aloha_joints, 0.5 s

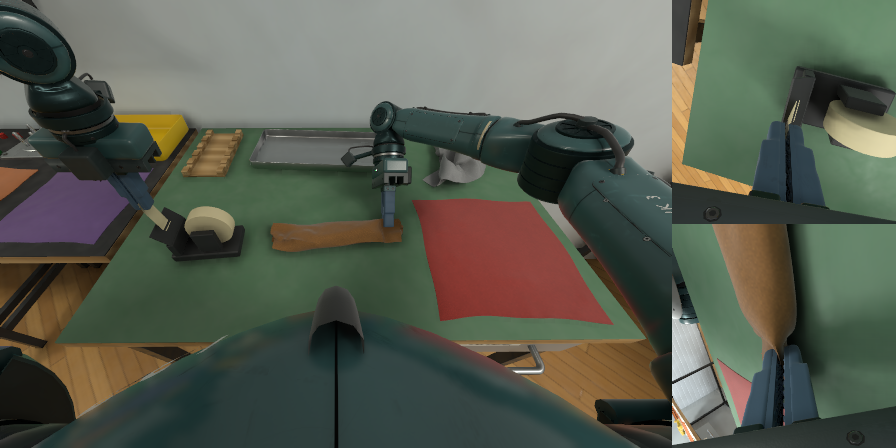R joints 85 14 -102 54 125 -113 -50, 438 -109 842, -73 0 -68, 68 6 -73, 4. L joints 127 66 -116 117 103 -94 53, 383 313 955, -1 8 -100, 10 -99 -8, 1. Torso joints 303. Base. Head 0 50. Camera 107 0 1227, 64 0 -77, 0 -100 0
[2.208, 1.157, -2.030, 2.049, 1.799, -1.640, 0.934, 0.01, 1.490, 0.239, -1.777, 0.945, 2.183, -1.971, -0.870, 0.03, 0.303, 0.000, 0.000, 0.000, 0.001, 0.872]

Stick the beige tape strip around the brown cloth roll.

[2.230, 1.108, -2.058, 2.050, 1.796, -1.654, 0.965, 0.00, 1.490, 0.239, -1.777, 0.945, 2.183, -1.972, -0.871, 0.01, 0.303, 0.000, 0.000, 0.000, 0.003, 0.872]
